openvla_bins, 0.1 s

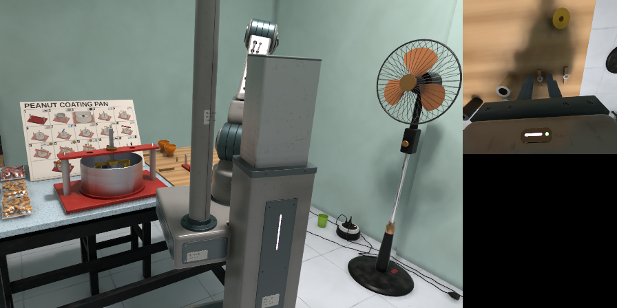R 39 58 1409, -6 95 29, 83 -11 55, 28. Base. Camera 489, 7 -95 -29

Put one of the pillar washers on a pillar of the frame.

128 128 128 128 128 128 0 128 128 128
